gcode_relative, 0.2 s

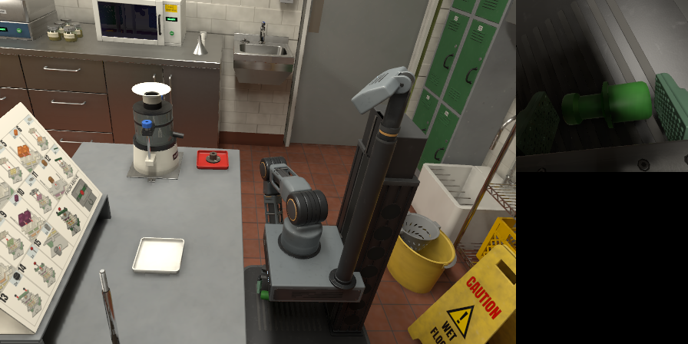R 125 -35 296, 10 70 -70, 95 -28 -14, 94. Base. Camera 356 991 1555, -10 -84 -54, -99 6 9

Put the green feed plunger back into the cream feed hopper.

G91 G1 X0.4 Y7.7 Z-7.5
